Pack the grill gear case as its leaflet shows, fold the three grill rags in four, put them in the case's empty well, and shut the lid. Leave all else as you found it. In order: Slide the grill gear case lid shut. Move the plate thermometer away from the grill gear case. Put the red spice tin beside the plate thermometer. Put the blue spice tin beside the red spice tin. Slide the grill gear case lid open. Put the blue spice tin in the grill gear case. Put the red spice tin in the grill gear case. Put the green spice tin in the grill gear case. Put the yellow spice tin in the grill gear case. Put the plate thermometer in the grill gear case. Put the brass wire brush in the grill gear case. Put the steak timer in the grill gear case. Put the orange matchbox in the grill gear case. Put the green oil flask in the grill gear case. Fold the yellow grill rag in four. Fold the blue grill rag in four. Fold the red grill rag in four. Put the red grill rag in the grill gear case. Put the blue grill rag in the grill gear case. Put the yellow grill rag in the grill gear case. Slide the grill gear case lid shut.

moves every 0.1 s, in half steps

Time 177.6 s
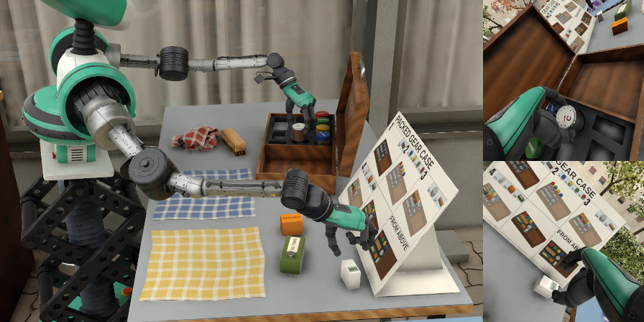C527 R553697523515599503597485520047t515516625i524578626m507578626r490540566l478539559e446660545 L540696686505600496429506570045t515484624i524424625m506425625r490458556l478458551e440652716

hold
hold
L501502498
L503506497
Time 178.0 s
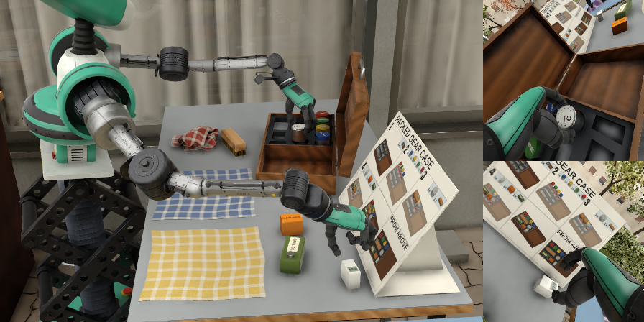C527 R553697523515599503597485520047t515516625i524578626m507578626r490540566l478539559e446660545 L540697686505600496429506570045t515484624i524424625m506425625r490458556l478458551e440652716

L503508497
L501508498
L500508500
L500506500
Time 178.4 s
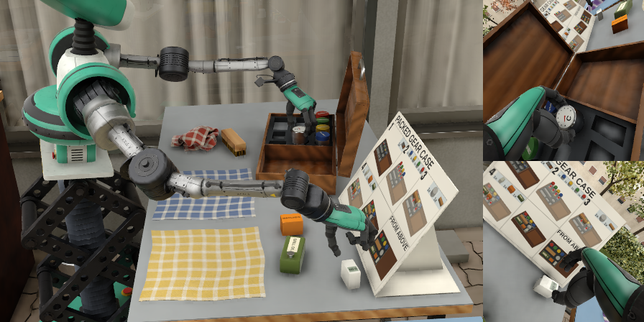C527 R553697523515599503597485520047t515516625i524578626m507578626r490540566l478539559e446660545 L541699686505600496429506570045t515484624i524424625m506425625r490458556l478458551e440651714

L500506500e501492496
L500506500e501492498
L499506502e500494500
L500506500e501500498
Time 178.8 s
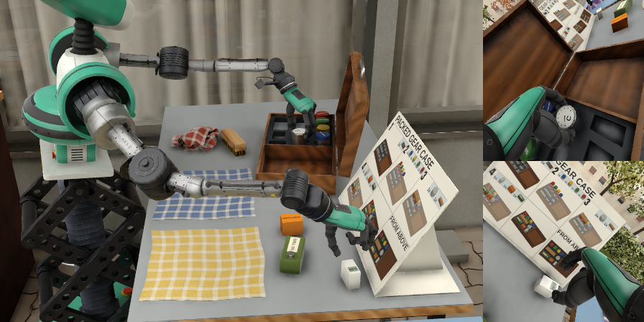C527 R553697523515599503597485520047t515516625i524578626m507578626r490540566l478539559e446660545 L541700685505600496429506570045t515484624i524424625m506425625r490458556l478458551e440650713

L499506502e501500498
L498508499e501500498
L500508500e501498496
L500508500e501500496
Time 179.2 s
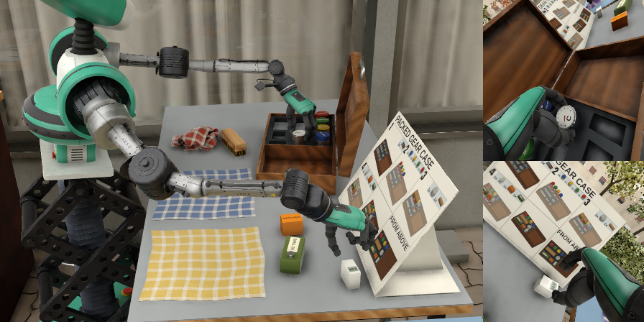C527 R553697523515599503597485520047t515516625i524578626m507578626r490540566l478539559e446660545 L541702685505600496429506570045t515484624i524424625m506425625r490458556l478458551e441650713

L500506500e500500496
L500504500
hold
hold
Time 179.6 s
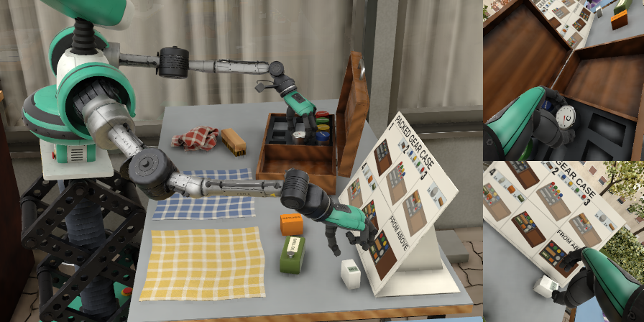C527 R553697523515599503597485520047t515516625i524578626m507578626r490540566l478539559e446660545 L541703685505600496429506570045t515484624i524424625m506425625r490458556l478458551e441650712

hold
hold
L499502502t501491499i500505499m500504499
Lt500501500i500501500m500501500
Li500499500m500499500
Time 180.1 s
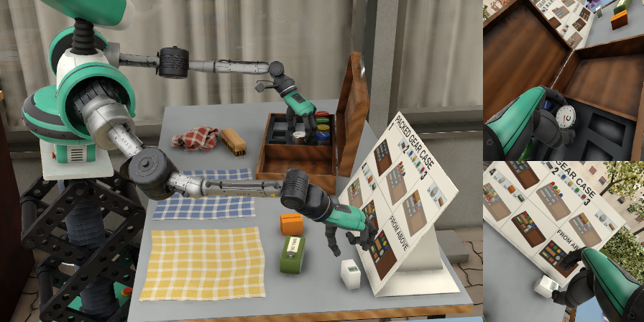C527 R553697523515599503597485520047t515516625i524578626m507578626r490540566l478539559e446660545 L541703685505600496429506570047t515486624i524423625m507425626r490458556l478458551e441650712

Lt500502500i500498500m500498500
Lt500502500i500498500m500498500
Lt500503500i500497500m500497500
Lt500503500i500497500m500497500
Lt500501500m500495500r500500502l500501501
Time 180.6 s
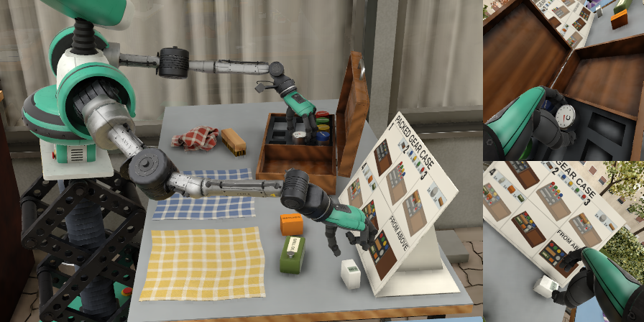C527 R553697523515599503597485520047t515516625i524578626m507578626r490540566l478539559e446660545 L541703686505600496429506570054t515489624i524419625m507421626r490458556l478458551e441650712

Lm500497500l500502504
Lr500502506l501503504
Lr500501504l501502505
hold
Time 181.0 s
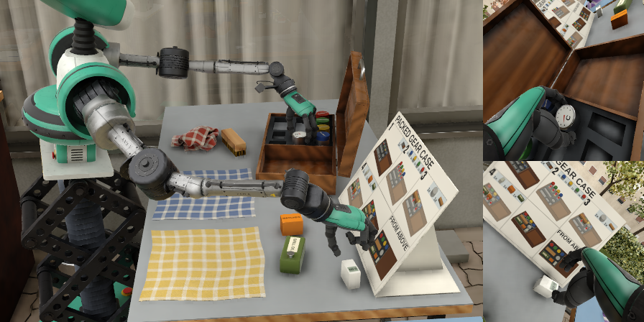C527 R553697523515599503597485520047t515516625i524578626m507578626r490540566l478539559e446660545 L541703686505600496429506570055t515489624i524419625m507418626r490459562l479461556e441650712

Lr500500502
Lr500500502l500500502
Lr500500502
L500490500r500500502
L500478500r500500502l501500502
L498466499
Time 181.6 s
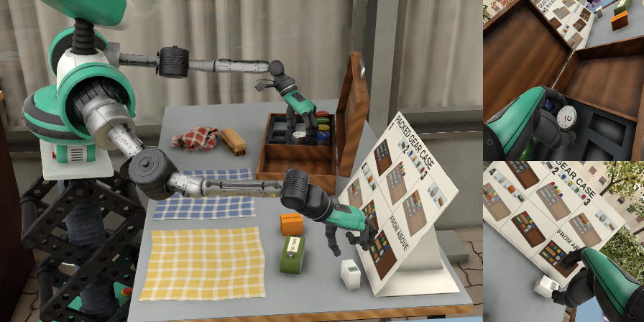C527 R553697523515599503597485520047t515516625i524578626m507578626r490540566l478539559e446660545 L541702685505600496429506570055t515489624i524419625m507418626r490459565l478461558e441649713

L494458500r500501501
L483454505r500501501e491496565
L468452512
L451458516499496502500
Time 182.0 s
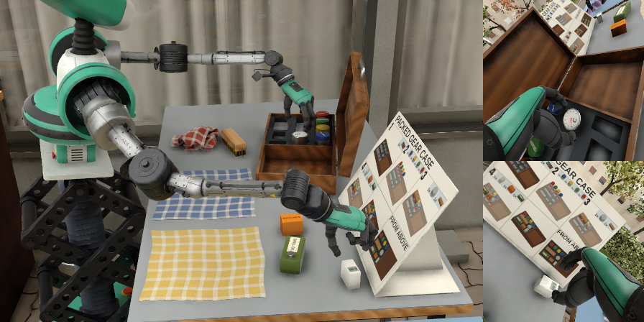C527 R553698523515599503597485520047t515516625i524578626m507578626r490540566l478539559e446660545 L538693686505600496429506570055t515489624i524419625m507418626r490460566l479461560e439649725

L442462519497490501500
L442474519500482500500
L449488517500476500500
L456498516499470502500i500499500
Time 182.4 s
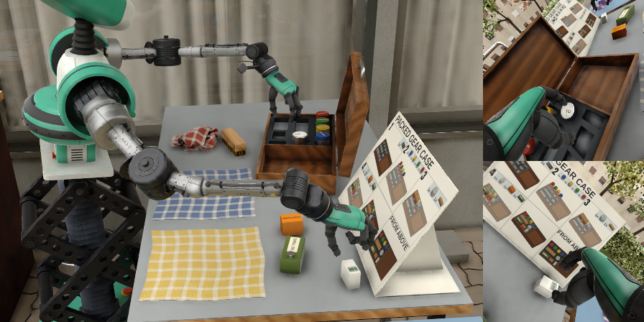C527 R553697523515599503597485520047t515516625i524578626m507578626r490540566l478539559e446660545 L527687690506600497422507562055t515489624i524419625m507418626r490460566l479461560e431649744

L458502516499466502500
L458502516498466499500
L458502516498466499500
L455502518500464500500m500499500e470490536
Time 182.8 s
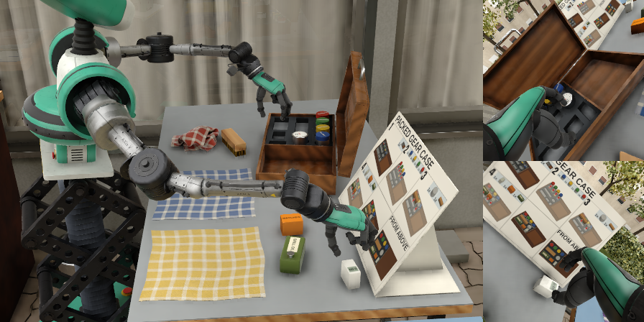C527 R553697523515599503597485520047t515516625i524578626m507578626r490540566l478539559e446660545 L518688693507600497409508541056t515489624i524418625m507418626r490460566l479461560e424649754

L455502518500464500500e474488531
L458502516500464500500
L458504516499464502500
L458502516500464500500t500501500
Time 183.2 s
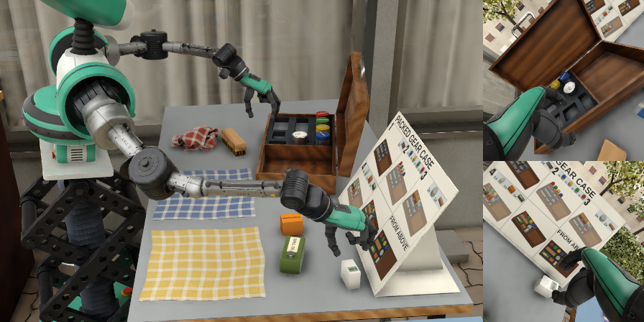C527 R553697523515599503597485520047t515516625i524578626m507578626r490540566l478539559e446660545 L509688697508600499402508516056t515489624i524418625m507417626r490460566l479461560e418648760

L457502518500464500500
L457502518500464500500
L458502516501466503500
L458504516501466503500i500499500
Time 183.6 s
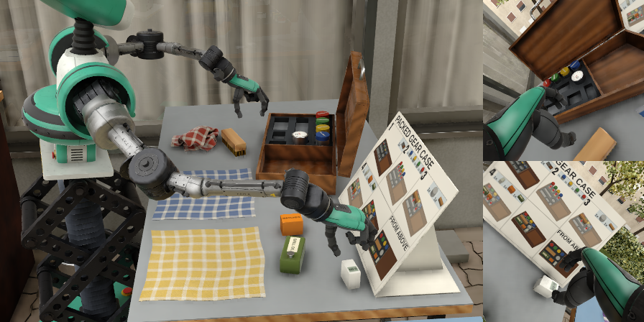C527 R553697523515599503597485520047t515516625i524578626m507578626r490540566l478539559e446660545 L500689701509600501401509491057t515489624i524418625m507417626r490460566l479461560e415649763

L458504515502466501500
L458510515500468500500e493498506
L459516513500472500500
L462528510499480502500
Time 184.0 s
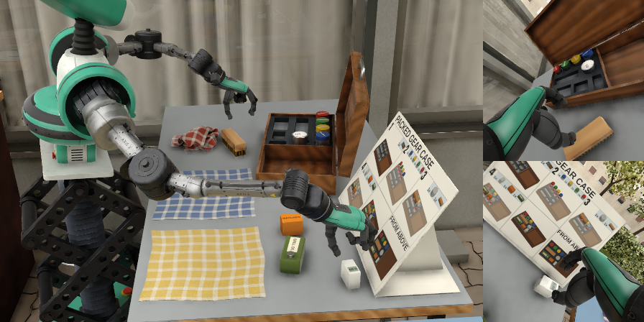C527 R553697523515599503597485520047t515516625i524578626m507578626r490540566l478539559e446660545 L492691704509600502405509469057t515489624i524417625m507417626r490460566l479461560e413649764

L464540504501488503500
L472544500
L481534499
L489520500
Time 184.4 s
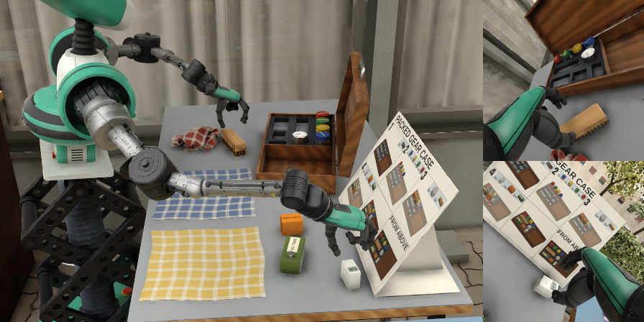C527 R553697523515599503597485520047t515516625i524578626m507578626r490540566l478539559e446660545 L486698704508600503407509464057t515489624i524417625m507417626r490460566l479461560e411653765

L494510500
hold
hold
hold
L500514500
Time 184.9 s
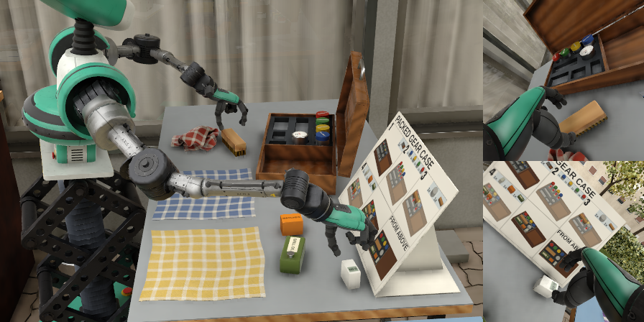C527 R553697523515599503597485520047t515516625i524578626m507578626r490540566l478539559e446660545 L486700704508600503407508464057t515489624i524417625m507417626r490460566l479461560e410653765

L501530498t500499500m500501500
L501546498i500501500
L503550499e500516496
L503544499t501495500i500503500m500503499r500500499l500500499
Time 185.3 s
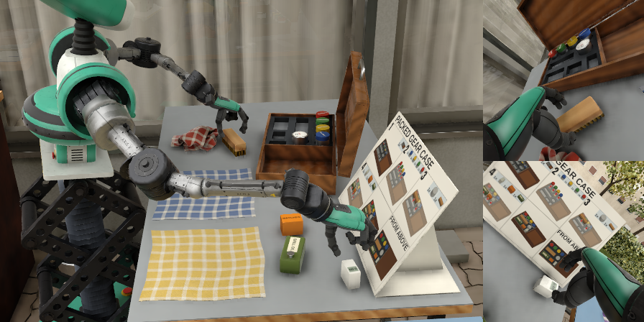C527 R553697523515599503597485520047t515516625i524578626m507578626r490540566l478539559e446660545 L486708704507600503407508464056t515489624i524417625m507418626r490460566l479461560e410656764

L501530498t500499500i500501500m500501500r500499500l500499500
L498518499r500499500l500499500
L500506500m500499500r500500501l500500501
Lt500501500
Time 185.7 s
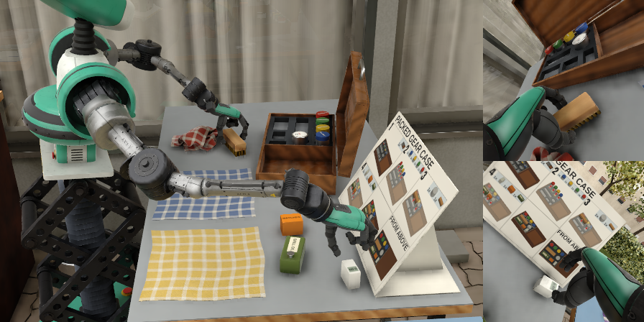C527 R553697523515599503597485520047t515516625i524578626m507578626r490540566l478539559e446660545 L486713704508600503407508464054t515487624i524419625m507419625r490459566l479461560e410658764

hold
Lt500497500i500503500m500503500
Lt500495500i500505500m500505500
Li500505500
Lt500496500i500505500m500505500
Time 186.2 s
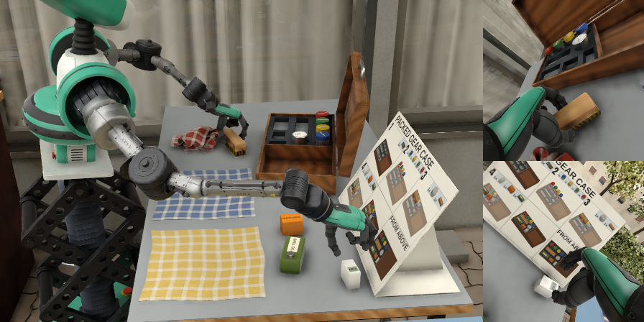C527 R553697523515599503597485520047t515516625i524578626m507578626r490540566l478539559e446660545 L486712704508600503407508464045t515483624i524423625m507424625r490460567l478461560e410658764

Lt500496500i500505500m500505500
Lt500496500i500505500m500505500
Lt500496500i500505500m500505500
Lt500501500i500502500m500501500
Lt500493499i499503499m500503499r500500499l500500499
Lt501485497i499506499m499506498r500500497l501500497
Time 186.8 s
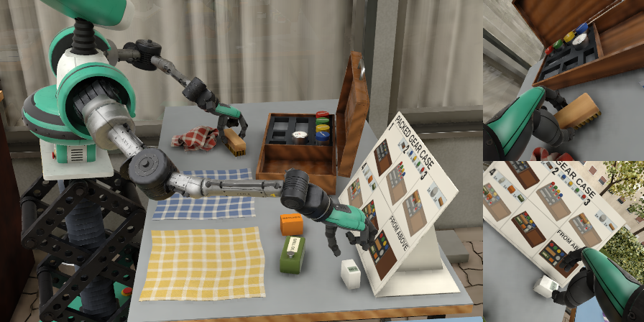C527 R553697523515599503597485520047t515516625i524578626m507578626r490540566l478539559e446660545 L486712704508600503407508464037t515481624i524428625m507428625r490460566l478461560e410658764

Lt502479495i499509498m499509497
Lr500500497
Lt502480496i499511498m500510497r500500497l501500497
hold
Lr500500497
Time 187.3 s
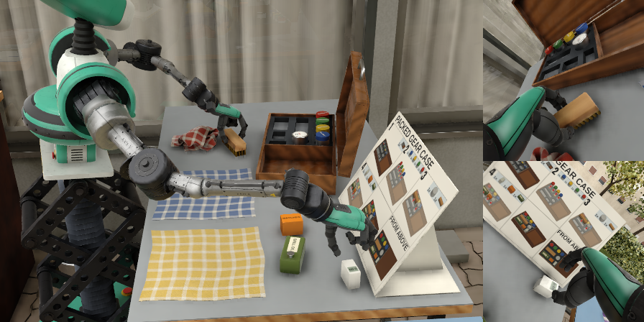C527 R553697523515599503597485520047t515516625i524578626m507578626r490540566l478539559e446660545 L486712704508600503407508464035t515479624i524429626m506429625r490460562l479461556e410658764

L500496500t501480495r500500497l500500498
L500484500
L500468500r500499497l500500498
L500448500
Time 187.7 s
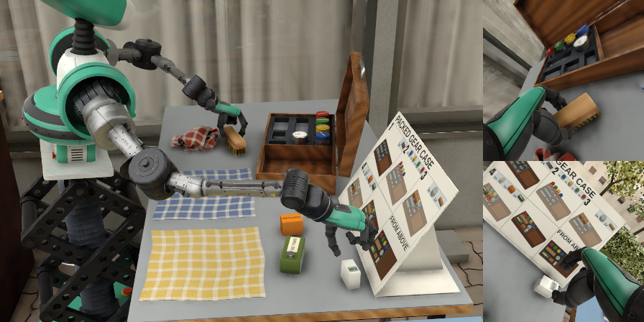C527 R553697523515599503597485520047t515516625i524578626m507578626r490540566l478539559e446660545 L486709704508600503407509464035t515479624i524429626m506429625r490460559l479461553e410657764

L500436500
L509428503500504500500t502480495r500499498l500499499e504466506
L520428503498508499500e505464504
L540434508499514497500e506468502
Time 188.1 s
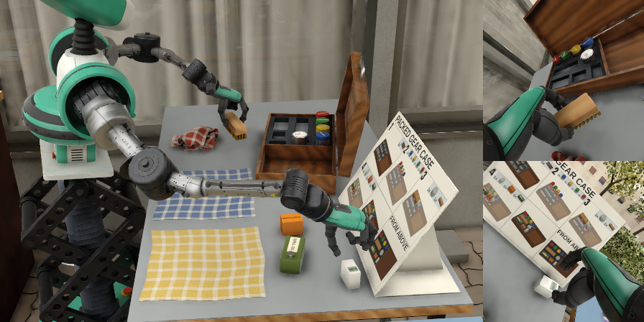C527 R553697523515599503597485520047t515516625i524578626m507578626r490540566l478539559e446660545 L488696704508600503406509466035t515479624i524429626m506429625r490459557l479460552e411651765

L556444510501520498500r499499499l500499499e510474497
L569464515500522500500e513482494
L579478518498524499500
L588492522498526499500
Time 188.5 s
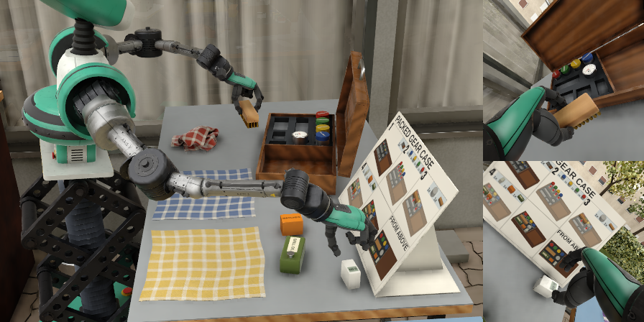C527 R553697523515599503597485520047t515516625i524578626m507578626r490540566l478539559e446660545 L501688707509600501402509481035t515479624i524429626m506429625r490458556l478459551e414647764

L594498522501528498500
L601500522501530498500
L602500523499530497500e540496461
L596502523499528497500
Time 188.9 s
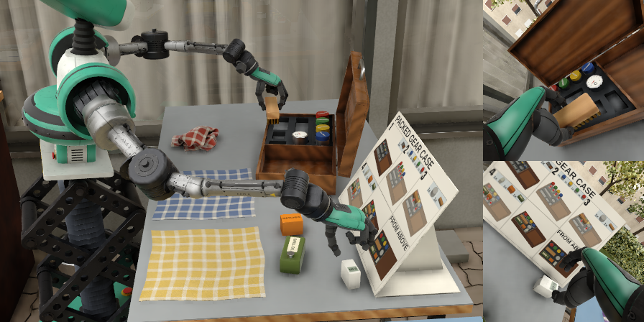C527 R553697523515599503597485520047t515516625i524578626m507578626r490540566l478539559e446660545 L522687711508600500400508502035t515479624i524429626m506429625r490458556l478459551e421647757

L589504520499524497500
L580510514501516498500
L573516510501508498500
L554522505
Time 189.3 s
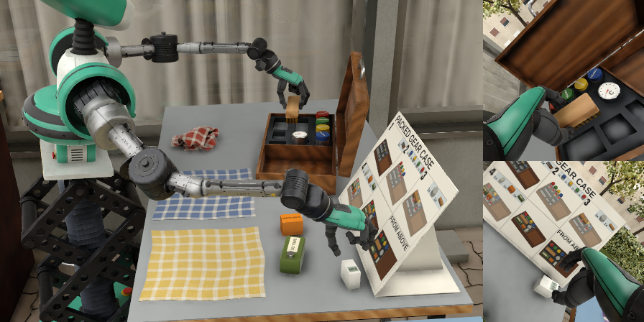C527 R553697523515599503597485520047t515516625i524578626m507578626r490540566l478539559e446660545 L539689715508600498401508514035t515479624i524429626m506429625r490458556l478459551e430647745

L535526502
L518526502
L508524501
L502514501
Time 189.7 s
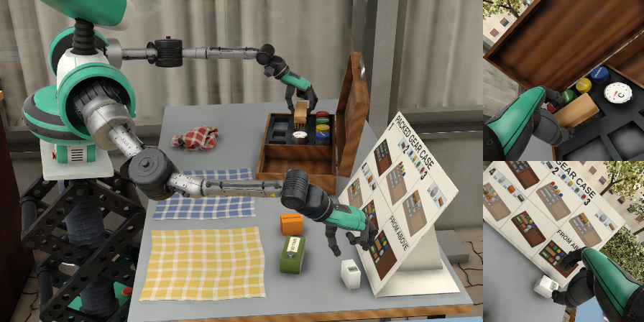C527 R553697523515599503597485520047t515516625i524578626m507578626r490540566l478539559e446660545 L544694715509600498401509514035t515479624i524429626m506429625r490458556l478459551e434649739

L498506499501500498500
hold
hold
hold
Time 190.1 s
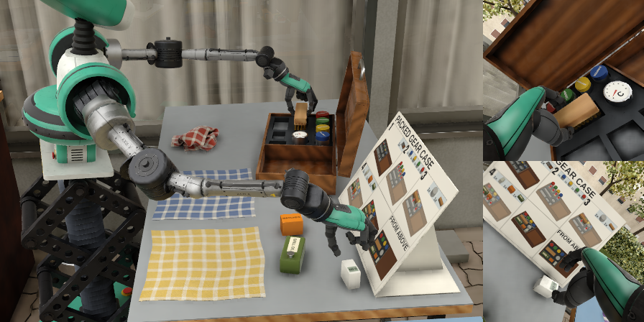C527 R553697523515599503597485520047t515516625i524578626m507578626r490540566l478539559e446660545 L544695715509600499401510514035t515479624i524429626m506429625r490458556l478459551e433650739

L503502499
L503508499
L503510497
L503510499500498500500
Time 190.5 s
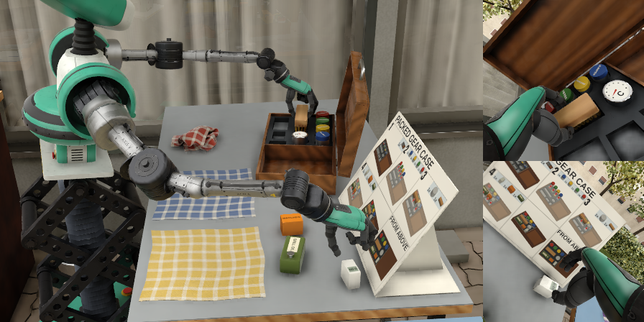C527 R553697523515599503597485520047t515516625i524578626m507578626r490540566l478539559e446660545 L545697715509600499401509514035t515479624i524429626m506429625r490458556l478459551e434651738

L502508501
L502508501
L500508500
L500508500
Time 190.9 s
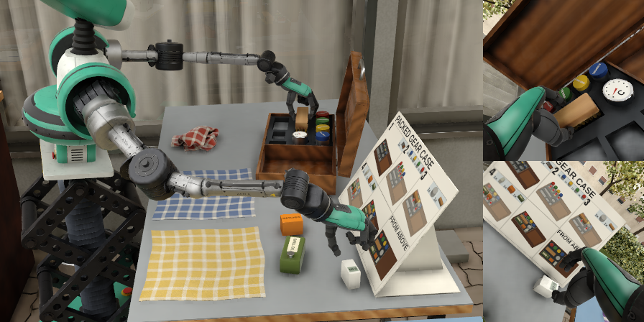C527 R553697523515599503597485520047t515516625i524578626m507578626r490540566l478539559e446660545 L545699715509600499401509513035t515479624i524429626m506429625r490458556l478459551e434651737

L499508502
L498506499
L498508499
L498508499
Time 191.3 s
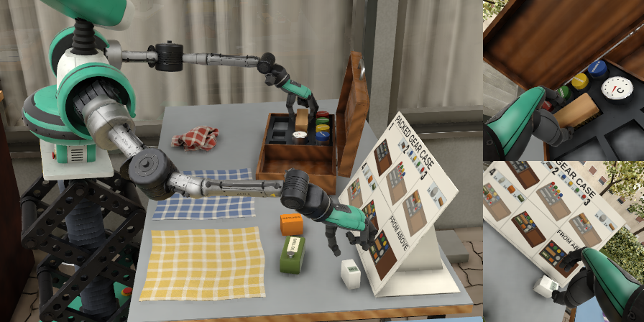C527 R553697523515599503597485520047t515516625i524578626m507578626r490540566l478539559e446660545 L545701715509600499401509513035t515479624i524429626m506429625r490458556l478459551e434652737

L500508500
L500508500
L500508500
L498508499
